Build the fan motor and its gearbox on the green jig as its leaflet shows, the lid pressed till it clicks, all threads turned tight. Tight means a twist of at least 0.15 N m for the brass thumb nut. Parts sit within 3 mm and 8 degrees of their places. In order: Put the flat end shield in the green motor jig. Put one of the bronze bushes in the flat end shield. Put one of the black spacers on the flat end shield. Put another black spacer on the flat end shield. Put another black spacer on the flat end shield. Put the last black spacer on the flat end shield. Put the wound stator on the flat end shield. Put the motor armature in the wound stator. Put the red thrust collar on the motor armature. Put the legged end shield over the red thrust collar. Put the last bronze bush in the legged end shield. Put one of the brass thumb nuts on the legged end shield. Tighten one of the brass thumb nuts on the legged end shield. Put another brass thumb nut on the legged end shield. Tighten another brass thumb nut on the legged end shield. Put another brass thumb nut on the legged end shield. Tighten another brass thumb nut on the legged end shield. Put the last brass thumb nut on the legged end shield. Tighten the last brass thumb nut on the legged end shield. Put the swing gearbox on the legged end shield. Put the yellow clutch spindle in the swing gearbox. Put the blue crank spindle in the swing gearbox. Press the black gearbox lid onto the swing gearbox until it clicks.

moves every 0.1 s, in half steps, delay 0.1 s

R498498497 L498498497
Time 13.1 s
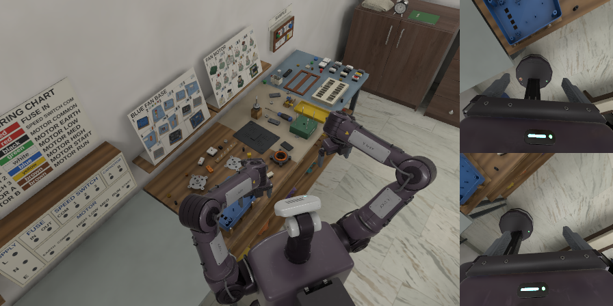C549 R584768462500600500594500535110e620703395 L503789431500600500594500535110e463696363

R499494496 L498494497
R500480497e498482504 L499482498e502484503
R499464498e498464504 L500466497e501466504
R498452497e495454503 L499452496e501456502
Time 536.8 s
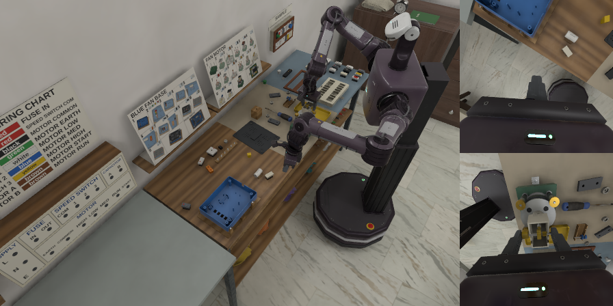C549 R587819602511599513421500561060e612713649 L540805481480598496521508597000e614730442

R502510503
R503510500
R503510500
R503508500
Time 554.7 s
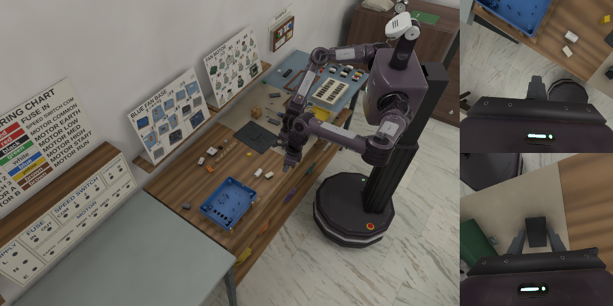C549 R556860567500600500424500435040e595747615 L540805481480598496521508597000e614729442

hold
hold
R504492502
R504476502
R501450502500504500500
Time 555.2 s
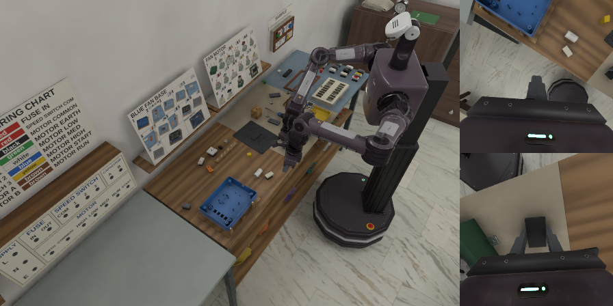C549 R556859567501600500424501435039e595745616 L540805481480598496521508597000e614729442

R503426500500510500500
R505414504500518500500
R507418507500530500500
R511428512500536500500
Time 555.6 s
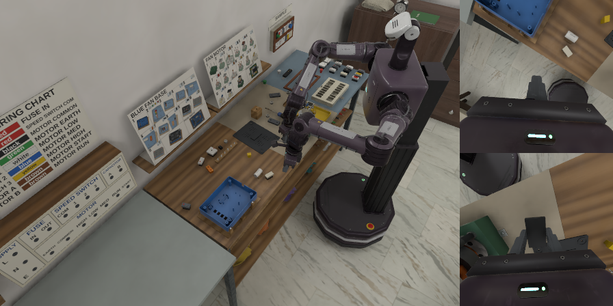C549 R556843567500600500417500444039e596736621 L540805481480598496521508597000e614729442

R513436515500538500500e509466526
R517442520500538500500
R519446523500536497500
R522448528500538497500
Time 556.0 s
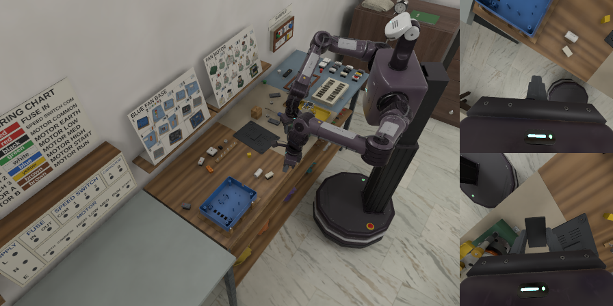C549 R559831570499600500406500467039e598731627 L540805481480598496521508597000e614729442

R528452532500538500500
R530456535500538500500e516476540
R531460537500538500500e521466537
R533466540500536500500e522472538
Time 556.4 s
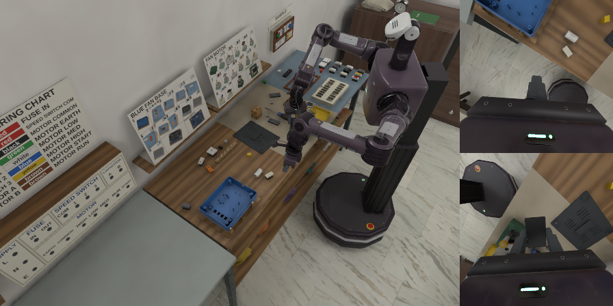C549 R564820577500600500400500495039e601726636 L540805481480598496521508597000e614729442

R536470543499536498500e525472539
R537472545499538498500e528472539
R537474545500538500500e527482542
R538476547502538499500e527492545
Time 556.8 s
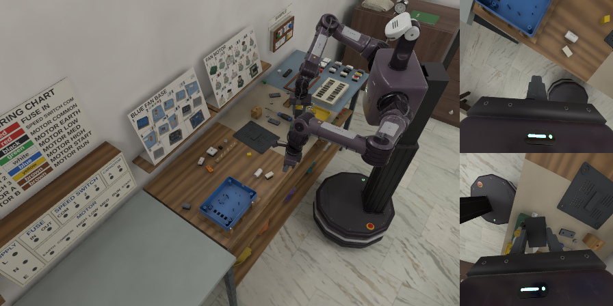C549 R572813587500600500404500527039e609718649 L540805481480598496521508597000e614729442

R538476547500538497500e532480538
R541474547499536498500e539478541
R543472550500532500500e544484548
R540482550500526500500
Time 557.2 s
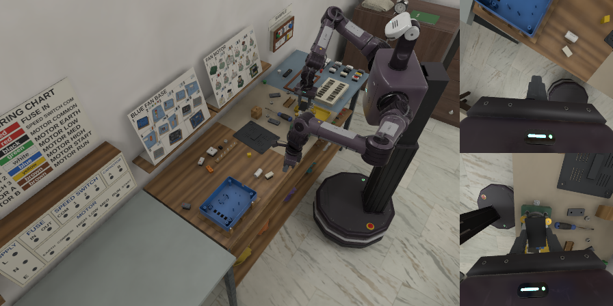C549 R579808595500600500414500550039e616715656 L540805481480598496521508597000e614729442

R535500542500516500500
R522514528
R509520513502502499500
R504518502
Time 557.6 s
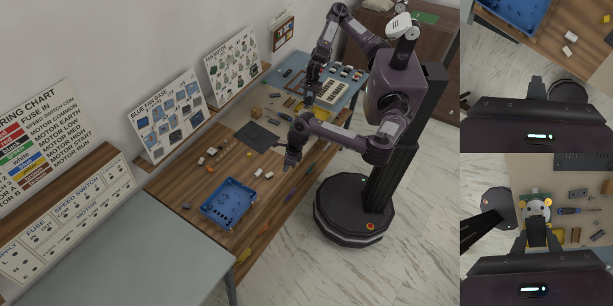C549 R586808604500600500421500561039e622716665 L540805481480598496521508597000e614729442

hold
hold
hold
hold
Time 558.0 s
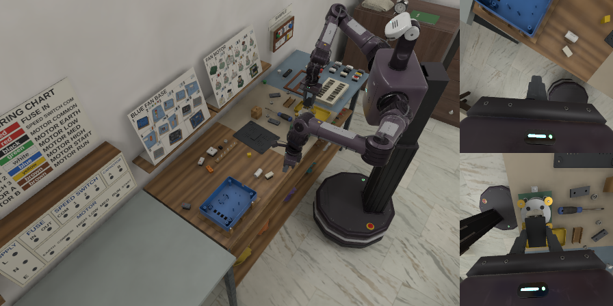C549 R586810604501600500421500562039e622717664 L540805481480598496521508597000e614729442

hold
hold
hold
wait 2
R503502500498500501500
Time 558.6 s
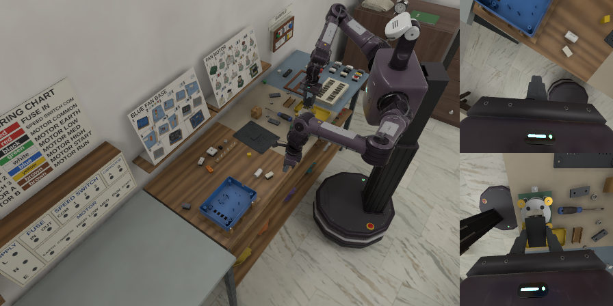C549 R586810604501600500421500562039e622717664 L540805481480598496521508597000e614729442

R501506502
R501508502498500501500
R503510500498498501500
R504510502498498501500
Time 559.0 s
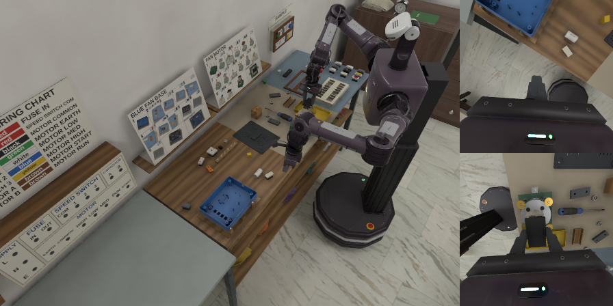C549 R586812604500600499421500561039e622718665 L540805481480598496521508597000e614729442

R502510503497500502500
R503510500
R503510500498500501500
R501510502
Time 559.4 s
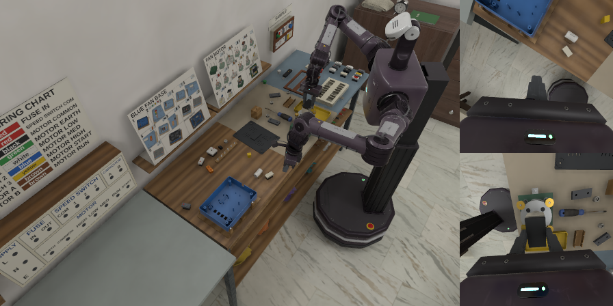C549 R586814604499600498421501561039e622719666 L540805481480598496521508597000e614729442

R501510502
R503510500
R503512500
R501516502
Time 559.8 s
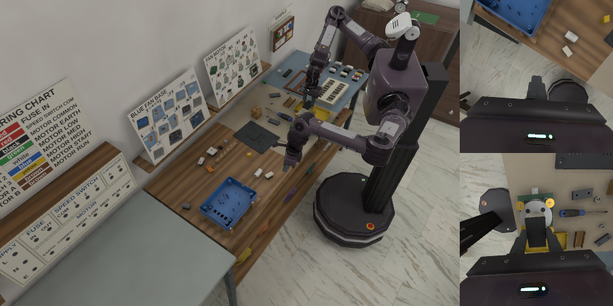C549 R586815604499600498421500561039e621720666 L540805481480598496521508597000e614729442

hold
R501500502
hold
hold
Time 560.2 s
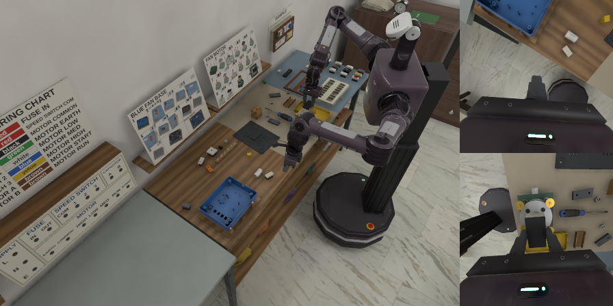C549 R586816604499600498421501561039e621720666 L540805481480598496521508597000e614729443

hold
hold
hold
R500500500500500500510
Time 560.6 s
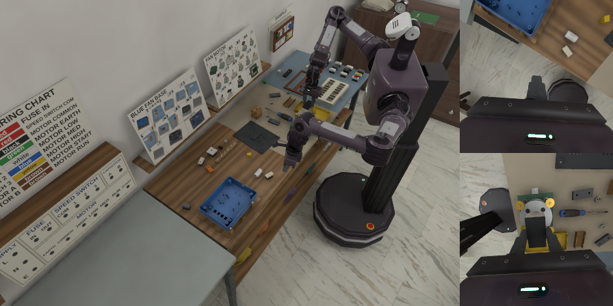C549 R586816604499600498421500561039e621720666 L540805481480598496521508597000e614729442

R500500500500498500508
hold
R503500500498500501500
R504498502
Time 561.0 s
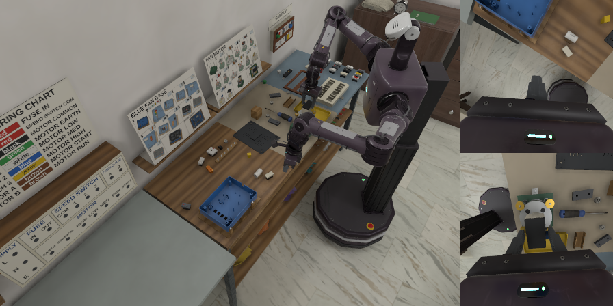C549 R586816604499600498420501560049e621720666 L540805481480598496521508597000e614729442

R504488502
R504474502
R511454495
R521440485
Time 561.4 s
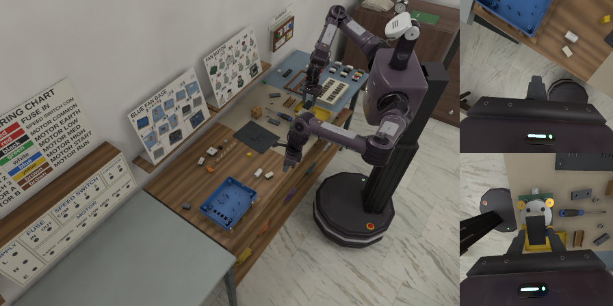C549 R587810603499600497420501560047e623718667 L540805481480598496521508597000e614729442

R539438475e516450484
R550446467e515448480
R549456465e509464481
R542466473
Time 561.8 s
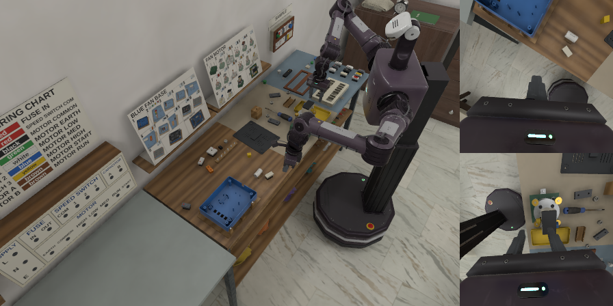C549 R595799597498600497420500561047e626711665 L540805481480598496521508597000e614729442

R529474482
R519484489
R511492495
hold
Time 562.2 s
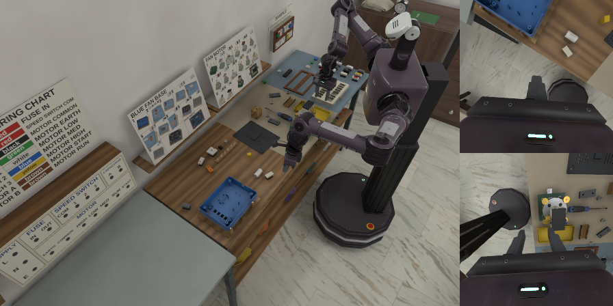C549 R600795593498600497420500561047e627707663 L540805481480598496521508597000e614729442

hold
L504498502500500500540
L504498502500500500540
L501498502500500500540
L501498502500500500540
L504498502500500500540
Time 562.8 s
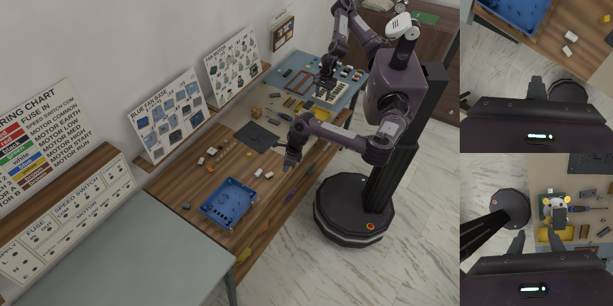C549 R600795593499600497420501561047e627707663 L540805481480598496521508597005e614729442

L504498502
hold
hold
hold
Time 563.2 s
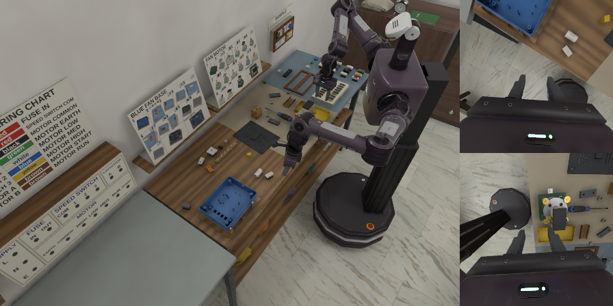C549 R600795593499600497420501561047e627707663 L540805481480598496521508597045e614729442

hold
hold
hold
L502498503
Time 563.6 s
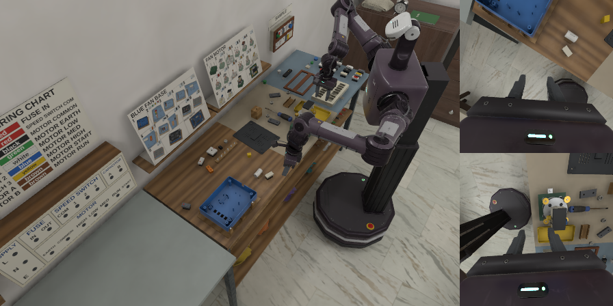C549 R600795593499600497420501561047e627707663 L540805481480598496521508597045e614729442

hold
hold
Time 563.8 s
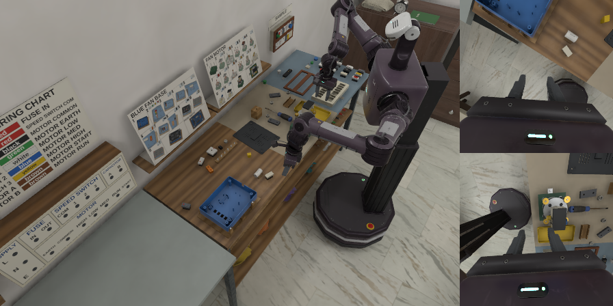C549 R600795593499600497420501561047e627707663 L540805481480598496521508597045e614729443

hold
hold
hold
hold
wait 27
done
